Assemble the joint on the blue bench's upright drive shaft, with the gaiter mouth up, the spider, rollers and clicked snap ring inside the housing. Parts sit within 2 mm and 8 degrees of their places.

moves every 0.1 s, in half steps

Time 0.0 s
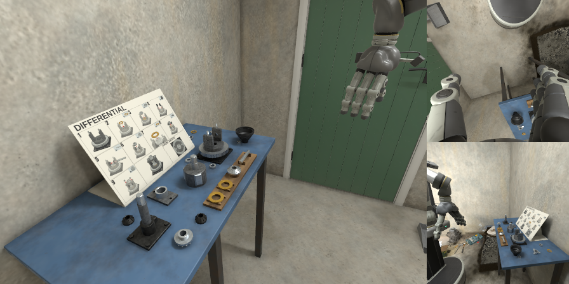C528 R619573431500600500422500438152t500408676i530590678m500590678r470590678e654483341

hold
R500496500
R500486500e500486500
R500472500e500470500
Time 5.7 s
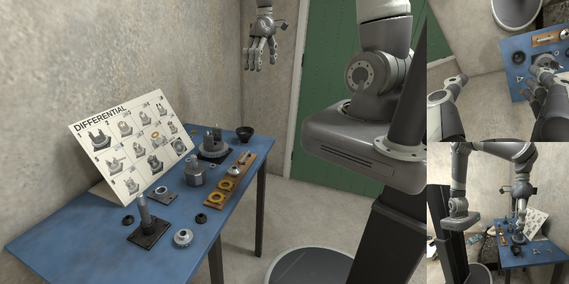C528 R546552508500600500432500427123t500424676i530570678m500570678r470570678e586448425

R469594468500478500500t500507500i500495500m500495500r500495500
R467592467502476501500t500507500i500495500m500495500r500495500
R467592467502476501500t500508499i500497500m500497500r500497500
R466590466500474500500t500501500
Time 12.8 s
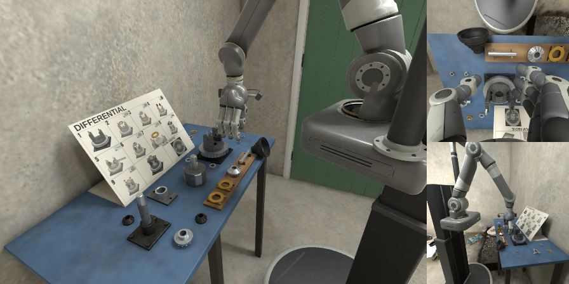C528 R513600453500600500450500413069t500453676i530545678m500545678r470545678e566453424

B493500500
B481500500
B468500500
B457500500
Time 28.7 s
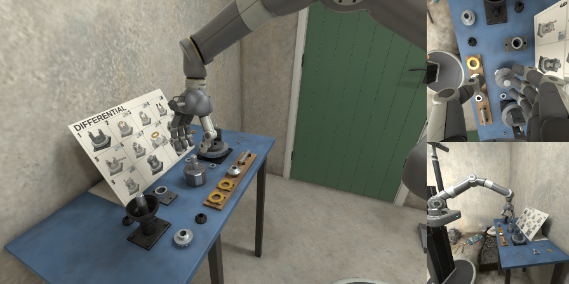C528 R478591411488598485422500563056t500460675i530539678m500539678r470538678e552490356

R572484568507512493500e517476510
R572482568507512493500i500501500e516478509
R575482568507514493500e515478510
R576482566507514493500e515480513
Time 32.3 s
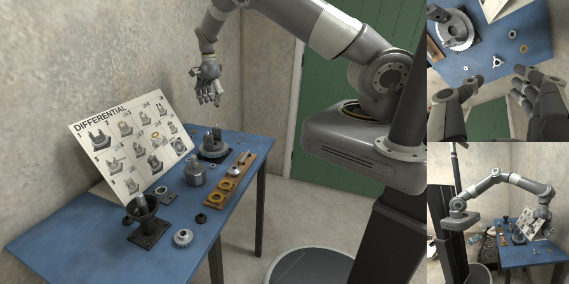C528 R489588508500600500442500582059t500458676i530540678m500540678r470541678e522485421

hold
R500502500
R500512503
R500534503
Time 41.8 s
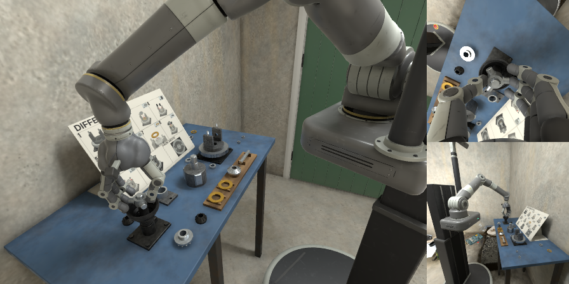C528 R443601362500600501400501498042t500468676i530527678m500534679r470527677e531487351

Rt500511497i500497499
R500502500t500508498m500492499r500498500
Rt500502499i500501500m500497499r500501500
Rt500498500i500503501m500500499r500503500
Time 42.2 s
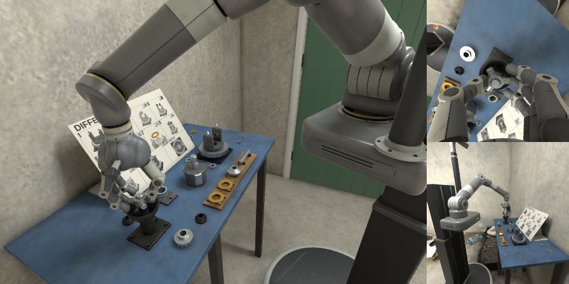C528 R444601362500600501400500498043t500468676i530525677m500535679r470525677e531487351

Rt500497500i500505501m500502500r500505500
Rt500496500i500506500m500503500r500505500
Rt500495500i500506500m500504500r500506500
Rt500490500i500512501m500508500r500511501
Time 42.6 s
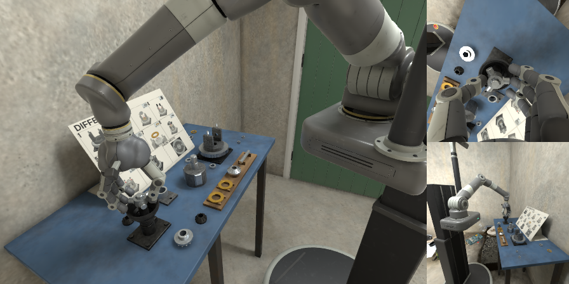C528 R443601362501600501400501498051t500464676i530531678m500538679r470531677e531487351

Rt500492500i500510501m500504500
hold
Rt500498500r500504500
R500496500r500502500
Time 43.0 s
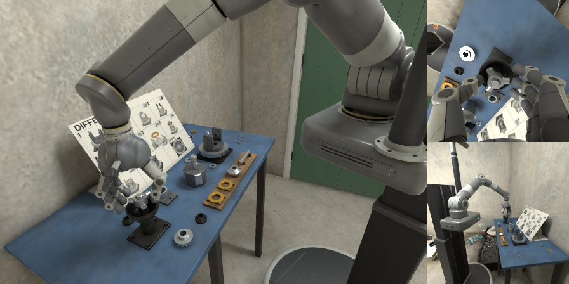C528 R443601362501600501400501498061t500457676i530540678m500541679r470540678e531487351

R500482500
R502468501
R502464501
R500468500
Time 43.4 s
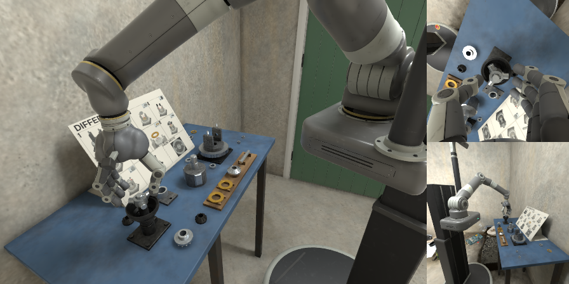C528 R443594362500600500400500498061t500457676i530540678m500541679r470540678e532484352

R500482500
hold
R500500500
hold
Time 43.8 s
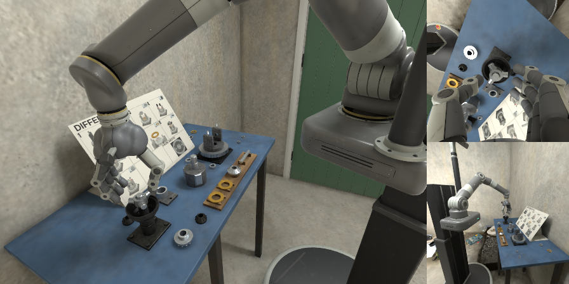C528 R443593362501600501400501497061t500457676i530540678m500541679r470540678e533483353

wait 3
Rt500497500i500505501m500502500r500505501
Rt500485504i500520502m500514503r500520502
Rt500467504i500552497m500532503r500551497
Rt500456500i500570484m500542500r500570485
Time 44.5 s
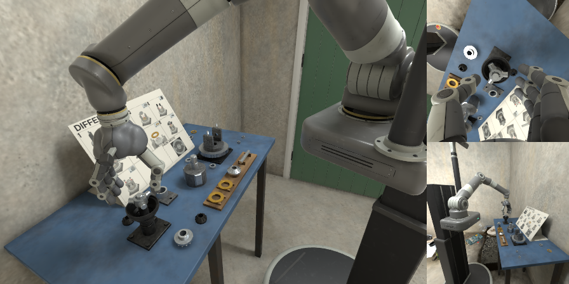C528 R443593362501600501400501497087t500445680i530560681m500555682r470561681e533483353

Rt500466498i500555484m500536497
Ri500533484m500521496r500532484
Rt500488496i500517488r500514489
Ri500510492r500510491
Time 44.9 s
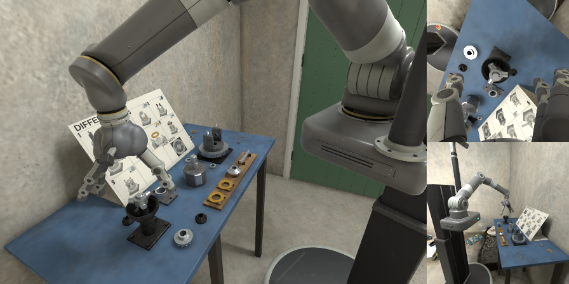C528 R443593362501600501400501497152t500412678i530618663m500590679r470617663e533483353

Rt500495498
R500496503t500506499m500492500r500505496e502502497
R500488510500498500500t500511500m500488500e503498500
R498486516500494500500t500511499
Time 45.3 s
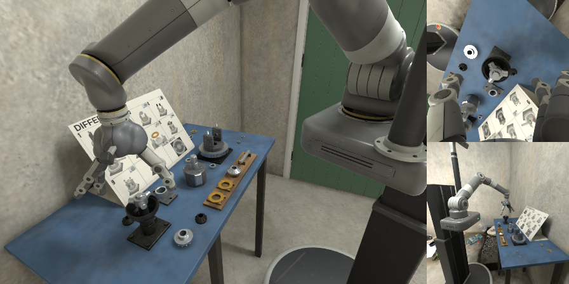C528 R443592363501600501400501497145t500414677i530624658m500583679r470625656e533483352

R498488520500494500500t500509499m500490499
R496494526500492500500t500508499m500490499
R496504536499486502500t500507500m500489500
R496512546499484502500t500507500m500489500
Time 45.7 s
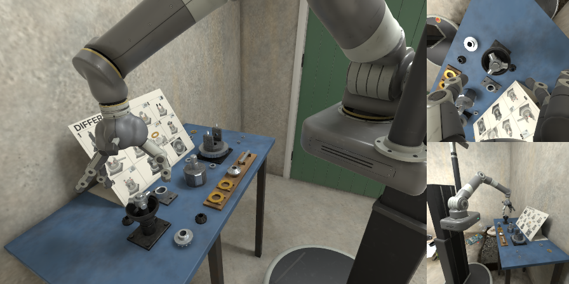C528 R442591369500600500401500489122t500425676i530624658m500570678r470625656e532482356

R498514550500482500500t500507500m500488500
R500516552502482501500t500507500m500489500
R502520553500482503500t500508500m500488500
R503522554499480502500t500508500m500488500
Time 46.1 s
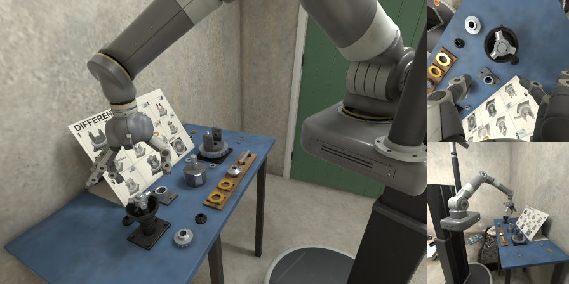C528 R442595380499600500403499475102t500432676i530624658m500557678r470625656e529481362

R505522555499480502500t500509500m500488498
R506522553499480502500t500509500m500488492e490500525
R508520555500480500500t500509500m500488486
R509520556500480500500t500509500m500488485
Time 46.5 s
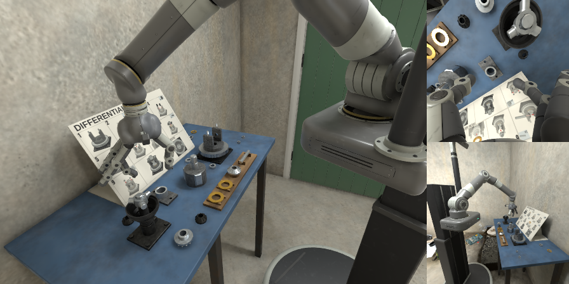C528 R443600393499600499408498460076t500441676i530624658m500540671r470625656e526481369

R509520556500480503500t500509499m500489489
R513520554499482502500t500510496m500492495
R514518552499482502500t500512490m500498498
R514518557499480502500t500512486m500497500
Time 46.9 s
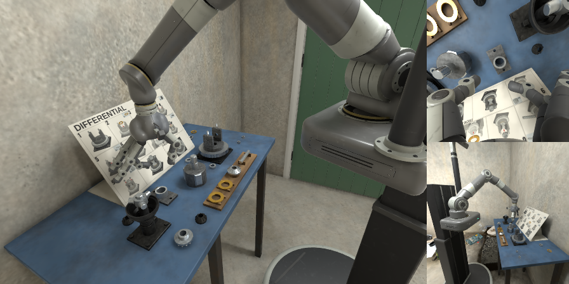C528 R446604405497600498416497446053t500453673i530624658m500530660r470625656e524480377

R515516555499480502500t500513485m500498500
R518516554500480500500t500511490
R519518553500480500500t500507496
R518518554499482502500t500501504i500499500m500490496r500497503
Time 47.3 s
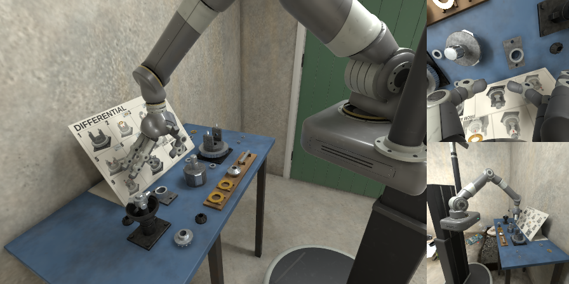C528 R450608417497600497426496433037t500468658i530624658m500528660r470625656e523479387

R518516554499482502500t500494504i500501499m500500499r500499500e496502534
R520516554500482500500t500499499m500502500
R520518551500482500500t500503497m500505502
R519518553499480502500t500505497i500504496r500505496
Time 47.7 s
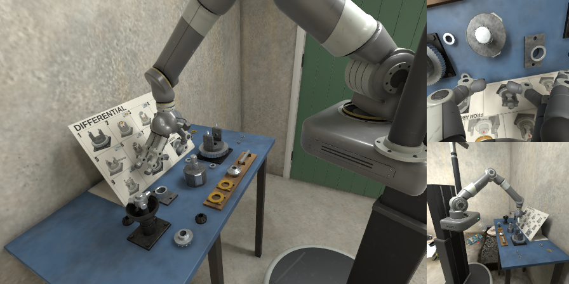C528 R454612429497600496436495423038t500466659i530622659m500527659r470620661e522480395

R522516555499480502500r500505496
R522518552499482502500
R521520547500484500500i500504496
R520522544500484500500i500503497
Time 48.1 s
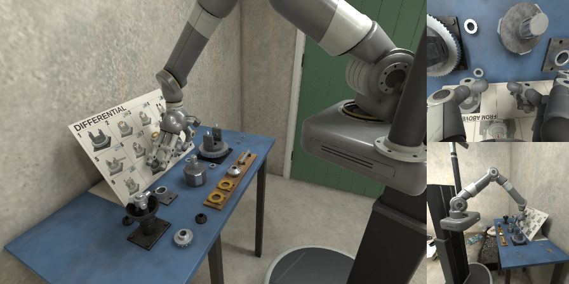C528 R458617440497600495448494415035t500469658i530621660m500528660r470624657e522481405

R519522543499482502500
R516522539499484502500e493512530
R511524525500488500500e492514519
R507524517500490500500i500503497e493514520
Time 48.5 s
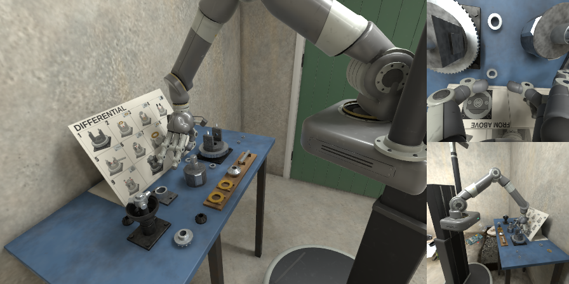C528 R462622448497600494459493409035t500470658i530620661m500528660r470625657e521483412

R507522515500490500500
R506516512500494500500
R502508504i500503497
hold
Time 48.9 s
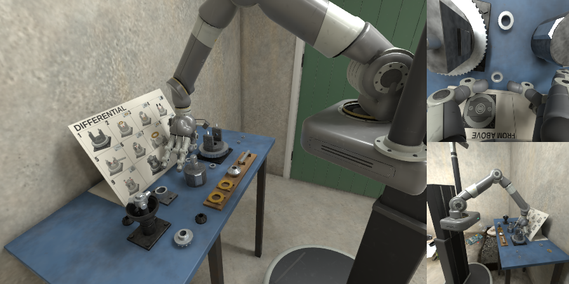C528 R463626451498600494463493407035t500470658i530619662m500528660r470625657e520486415

Ri500503497
Ri500506494
hold
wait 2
R501514498
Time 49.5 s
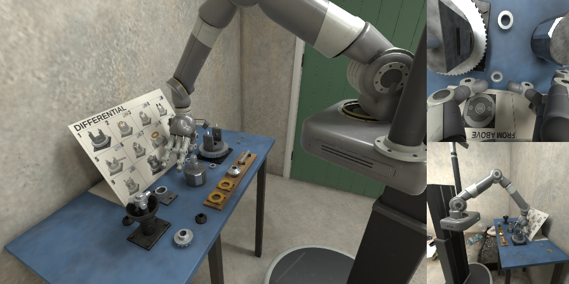C528 R463626451498600494463493407035t500470658i530619662m500528660r470625657e520485415

R504526498
R504528498
R503522500
R502518501
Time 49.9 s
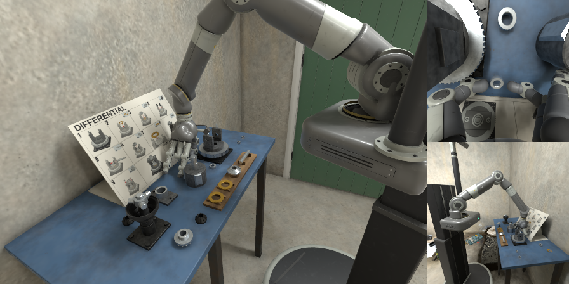C528 R463632450498600494463493407035t500470658i530619662m500528660r470625657e518488416

R499514502
R500508500
R501504498
hold
Rt500504501m500496500
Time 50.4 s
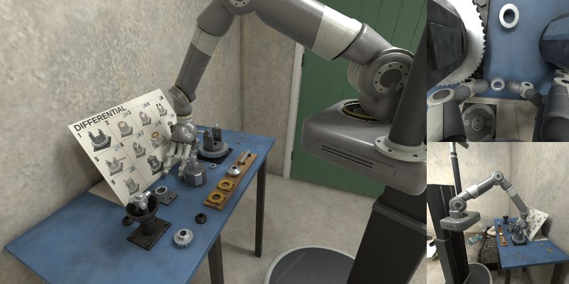C528 R463633451498600494463494407035t500470657i530619662m500528660r470625657e518490416

Rt500510501m500495500
Rm500495500
Rt500503500m500495500
Rt500496500m500498499
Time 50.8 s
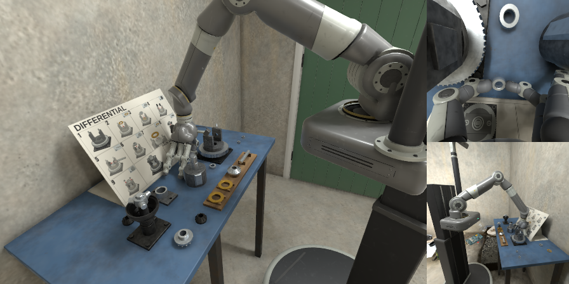C528 R463633451498600494463494407024t500477658i530619662m500524661r470625657e518490416

Rt500498499i500504496m500495498r500498502
Rt500501498i500500499m500492496r500494505
Rt500503498i500496503r500492506
Rt500504499i500495504m500492497r500492506
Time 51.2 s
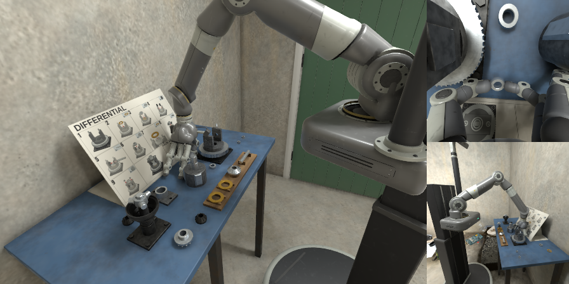C528 R463633450498600494463493407023t500475657i530615665m500521659r470619661e517490416

Rt500502500m500496499r500492506
Ri500502499r500492505
Ri500503498r500492505
hold
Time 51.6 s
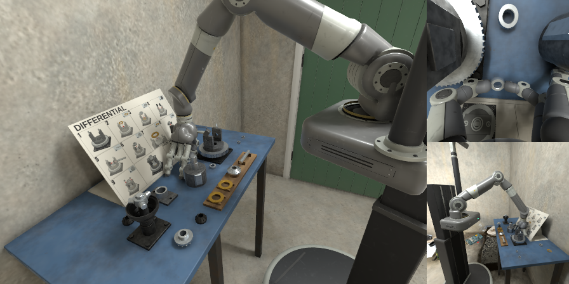C528 R463633450498600494463493407023t500475657i530614666m500522659r470609668e518490416

R500500500
R500490500i500501499r500500501
R500480500
R498468496498504499500t500503500i500502498m500496499r500501500
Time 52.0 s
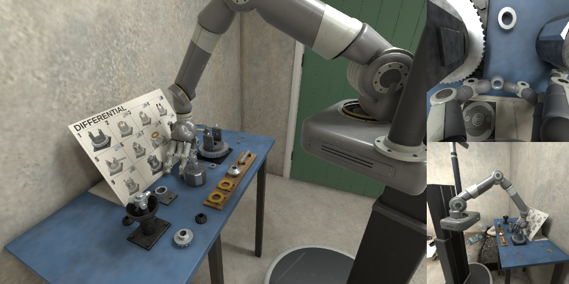C528 R463630450498600493463493408022t500476657i530612667m500520659r470609669e518488416

R495460489498508496500t500504499i500503498m500496499r500499500
R488448472495518489500i500502498m500495499e501488461
R482436453493526485500t500505498i500501499m500493497r500497501
R477434436492530484500t500505498i500499500m500492497r500494504
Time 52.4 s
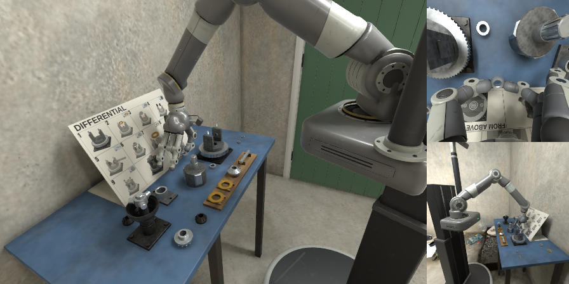C528 R460618442504599489448493415021t500476658i530609669m500520660r470607670e520485409

R476440431490532483500t500506497i500500499m500491496r500492505
R474448430490532483500i500501499r500492505
R475454433487532483500i500502499
R476460434486532485500
